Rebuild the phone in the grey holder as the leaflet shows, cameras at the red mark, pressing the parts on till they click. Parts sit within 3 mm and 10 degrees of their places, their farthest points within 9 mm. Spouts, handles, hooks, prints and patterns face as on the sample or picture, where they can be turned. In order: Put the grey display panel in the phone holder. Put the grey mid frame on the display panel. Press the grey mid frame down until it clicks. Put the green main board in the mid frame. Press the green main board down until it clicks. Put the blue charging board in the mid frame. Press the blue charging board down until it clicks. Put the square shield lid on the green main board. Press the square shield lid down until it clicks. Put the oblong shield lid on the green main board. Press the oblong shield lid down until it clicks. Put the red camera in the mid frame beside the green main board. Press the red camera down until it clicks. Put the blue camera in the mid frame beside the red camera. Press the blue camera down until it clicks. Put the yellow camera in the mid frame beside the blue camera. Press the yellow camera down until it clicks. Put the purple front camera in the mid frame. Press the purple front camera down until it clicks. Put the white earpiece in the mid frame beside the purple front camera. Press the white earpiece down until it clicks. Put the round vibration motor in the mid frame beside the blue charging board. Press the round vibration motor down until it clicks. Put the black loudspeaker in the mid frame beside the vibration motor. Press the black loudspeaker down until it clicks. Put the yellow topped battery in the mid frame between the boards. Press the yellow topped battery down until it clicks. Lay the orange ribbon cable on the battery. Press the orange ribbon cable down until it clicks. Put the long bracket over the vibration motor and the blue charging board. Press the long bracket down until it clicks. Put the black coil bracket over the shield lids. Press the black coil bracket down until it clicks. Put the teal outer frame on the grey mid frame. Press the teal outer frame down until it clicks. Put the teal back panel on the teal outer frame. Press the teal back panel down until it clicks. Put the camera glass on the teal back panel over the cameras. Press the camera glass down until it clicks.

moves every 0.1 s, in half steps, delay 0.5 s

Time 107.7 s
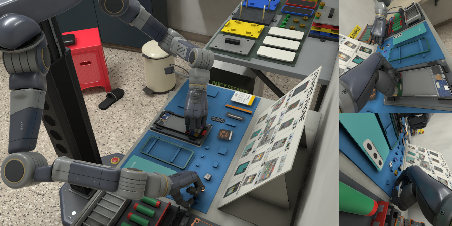C543 R513709381555580476552490585002t517534606i518558608m507544570r490540562l479539556e399672383 L510702447491599495512506599000t521456580i518454624m506457574r490460566l478461560e497676545

R499450522500496500500 L523472518
R498462553500494500500e500490492 L542476530i500498501
R497482582500494498500 L560488541i500499500
R498494596500494498500 L569496547
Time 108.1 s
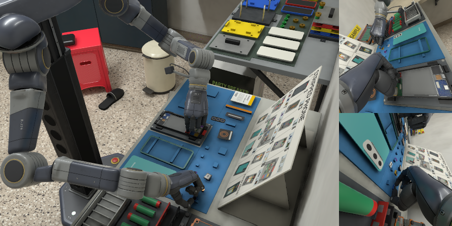C543 R513708381555580476552490585002t517534606i518558608m507543569r490541561l479540555e399672383 L510702447490599495512506599000t521456580i517453624m506457574r490460566l478461560e497676545

R499498602500494500500e506508508 L570498545e512480517
R498500604500494500500 L557500538
R496500604500494500500 L546498531
R496500604500494500500 L530498521
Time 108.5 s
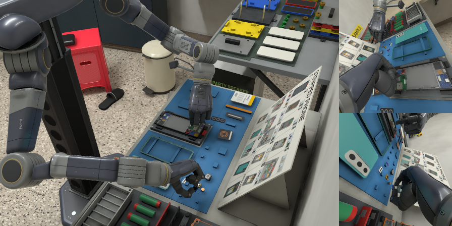C543 R513700386555580478549490586001t517534606i518557608m507543568r490541561l479540555e399669381 L515698451491599496512505599000t521456580i517453624m506457574r490460566l478461560e500673546

R497498602500494500500 L519498515
R498498598500494500500 L509500506
R499500594500494500500
R499504582500494500500
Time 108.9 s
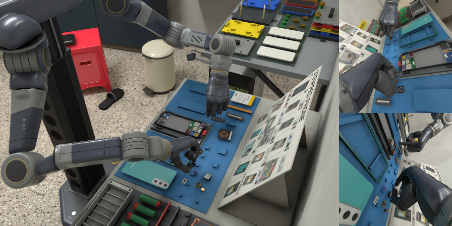C543 R513699408557580480546489588001t517534606i518557608m507543568r490541561l479540555e399672383 L530697460490599496512505599000t521456580i517452624m506457574r490460566l478461560e502670550

R500508564500494498500
R502512535
R505516514500498500500
hold
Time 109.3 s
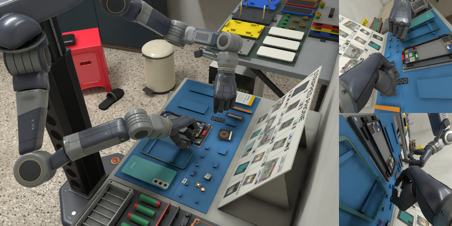C543 R513699430557580483542490590001t517534606i518557608m507543568r490541561l479540555e405676387 L535697463490599496512505599000t521456580i517452624m506457574r490460566l478461560e503669550

hold
R499500498 L498498501
R498500500 L498498501
hold
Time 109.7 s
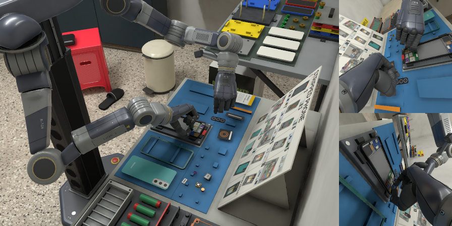C543 R513701444558580485539490592001t517534606i518557608m507543568r490541561l479540555e409679392 L535697463490599496512505599000t521456580i517452624m506457574r490460566l478461560e503669550

hold
hold
hold
hold
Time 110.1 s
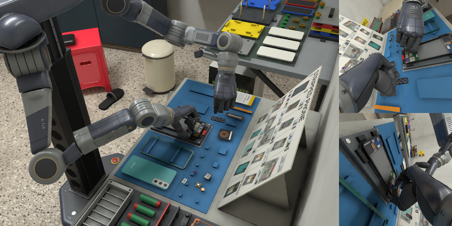C543 R514703444558580485538490592001t517534606i518557608m507543568r490541561l479540555e410679392 L535697463490599496512505599000t521456580i517452624m506457574r490460566l478461560e503669550

R498500500502502499500
R498500500506504499500
R498502500508506500500
R498502500510508500500e492506506
R498504501508508500500
R498504501504506499500
R498502501502502499500
hold
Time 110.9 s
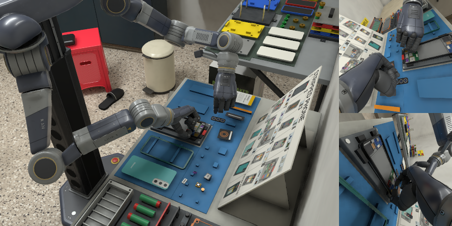C543 R514703444558580486539488591001t517534606i518557608m507543568r490541561l479540555e409679392 L535697463490599496512505599000t521456580i517452624m506457574r490460566l478461560e503669550

hold
Ri500498499
Rt500501500i500499500
Rt500499500i500501500
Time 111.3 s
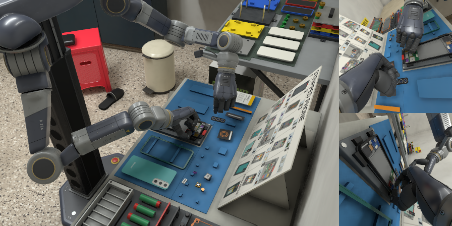C543 R514704444557581487544483588001t517534606i518557608m507543568r490541561l479540555e407681395 L535697463490599496512505599000t521456580i517452624m506457574r490460566l478461560e503669550

Rt500497500i500502500
Rt500495501i499504499
Rt500496501
Rt500497500
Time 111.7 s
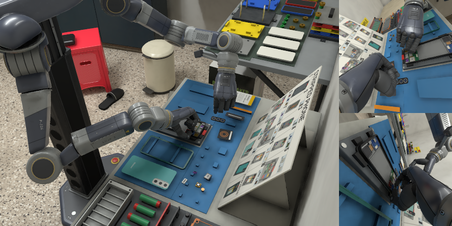C543 R514704444557581488544482588001t517534606i518557608m507543568r490541561l479540555e407681395 L535697463490599496512505599000t521456580i517452624m506457574r490460566l478461560e503669550

Ri500501500
L496498499
L491500494
R498498500t501499501 L481500485
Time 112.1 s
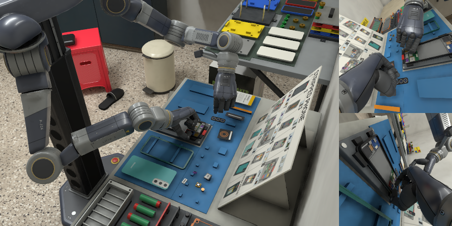C543 R514704444557581488544482588004t517532606i518559608m507543568r490541561l479540555e407681395 L535697463490599496512505599000t521456580i517452624m506457574r490460566l478461560e503669550

R499490498 L467500474
R498480489498500501500 L457500463
R498482467496500501500t500502500i500501500m500500502r500500502l500500501 L445502452e500504482
R496490439494500501500m500500504l500500502 L439502445
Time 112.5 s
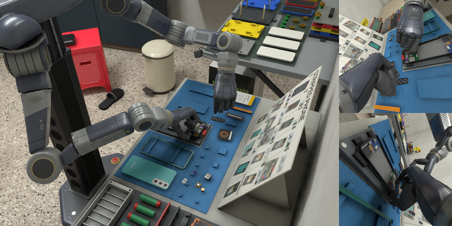C543 R514704444557581488544482588008t517529605i518562607m507543568r490541561l479540555e407681395 L535697463490599496512505599000t521456580i517452624m506457574r490460566l478461560e503669550

R495496417493500503500m500500504r500500503 L442502449
R494498402493500503500m500500503l500500502 L450502458
R494498394493500503500m500500502r500500502l500500502 L464500469
R494498394493500503500r500500502 L475500482
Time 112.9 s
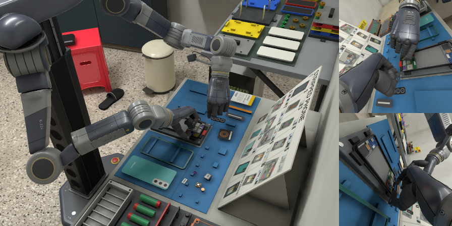C543 R514701442557581487544483588009t518529606i518562607m507543568r490541561l479540555e407680393 L528698456490599496512505599000t521456580i517452624m506457574r490460566l478461560e502670548

R496498394491500502500 L487500493
R497500401491500502500r500499501l500499501
R501510418493500503500r500499501e500480482
R506520438493500503500
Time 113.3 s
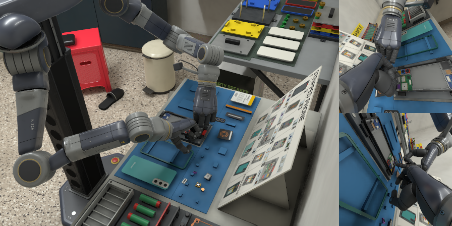C543 R513701423556581483544488589007t518531606i518563608m507543573r490541564l478540557e404675387 L516698446491599496512505599000t521456580i517452624m506457574r490460566l478461560e502672543

R508524465494500501500
R507524489496500501500l501500500
R504514501
hold
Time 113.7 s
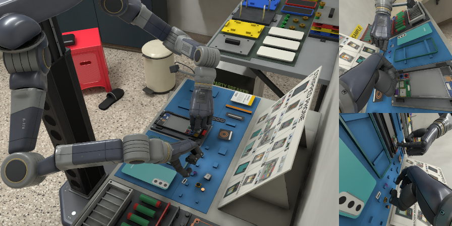C543 R513701400554581478544494589007t518531606i518563608m507543574r490541565l478540559e400670382 L514698444491599496512505599000t521456580i517452624m506457574r490460566l478461560e502672541

hold
hold
hold
R500502500 L497504503
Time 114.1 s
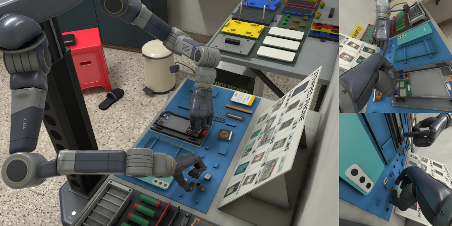C543 R514706393553581476544498590007t518531606i518563608m507543574r490540566l479539559e401669381 L514698444490599496512505599000t521456580i517452624m506457574r490460566l478461560e502672541

R502506500500502500500 L495510505
R504510501 L495516505
R506512499500502500500 L497518505
R507510497 L499518506
R504506499 L499520506i499496502
R502504500 L499520506
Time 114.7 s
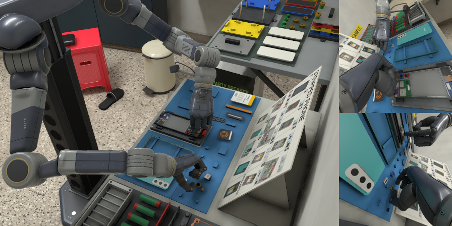C543 R515707393553581476544498590007t518531606i518563608m507543574r490540566l479539559e402669381 L514699444490599496512505599000t521456580i517452624m506457574r490460566l478461560e501672542

Li499496502
Li500498501
Rt500501501 Li500499500
hold
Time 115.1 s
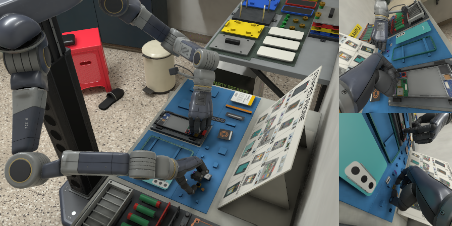C543 R516709392553581475546498589007t518531606i518563608m507543574r490540566l479539559e403669381 L514701445491599495512506599000t521456580i517452624m506457574r490460566l478461560e500674542

hold
Rt500503501i500496501 Li499497501
Rt500504500 Li499496502
Ri500495500
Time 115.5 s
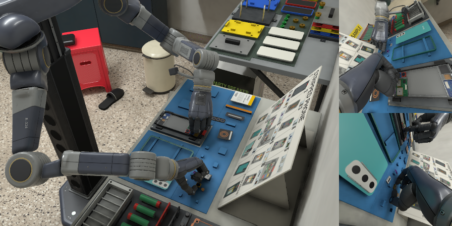C543 R516709392553581475546498589007t517531606i518563607m507543574r490540566l479539559e403670382 L513702445490599495512507599000t521456580i517453624m506457574r490460566l478461560e499674543

Ri501495500 Li499498501
Rt500498499i500499499
Rt501501498i501497498m500500499r500500498l500500499
Rt501502498i501497498m500500497r500500497l500500497 Li499497501
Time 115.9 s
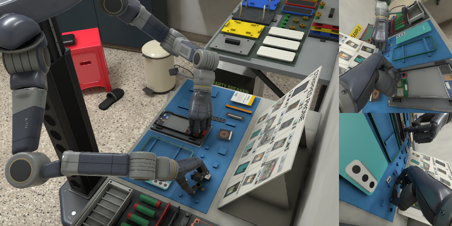C543 R516709392553581475546498589005t517532606i518562608m507543574r490540566l479539559e403670382 L513702445490599494511507599000t521456580i518454624m506457574r490460566l478461560e499674542

Rt501503499
Ri500496499m500500497r500500497
Rt500504499m500500497r500500497l501501498 Li499496501
Rm500500497l501501498
